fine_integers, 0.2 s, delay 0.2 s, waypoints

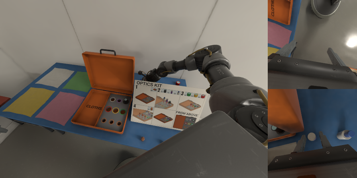R 611 -306 52, 37 45 -82, 77 -64 0, 46. L 361 340 345, 0 0 -100, -87 50 0, 110. Base. Head -26 49. Camera 121 -34 682, 59 -29 -75, -43 -90 0
61066,-30597,5182,-25037,-11821,-7947,4570,36078,33968,34494,15688,-27196,69,11000,0,0,0,-4499,8515

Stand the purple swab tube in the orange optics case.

61295,-30254,4629,-25044,-11820,-7973,4570,36095,33976,34525,15688,-27197,69,11000,-3,0,4,-4504,8513
